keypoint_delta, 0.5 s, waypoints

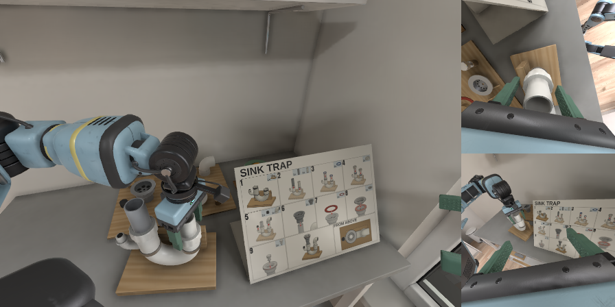R 275 207 147, -68 40 61, 68 4 73, 110. L -100 398 281, -1 100 0, -40 0 -92, 72. Base. Camera 548, 0 55 84, 100 0 0

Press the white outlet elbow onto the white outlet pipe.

R499500500501500500501501499 L498421514501500498501501498 B500500500
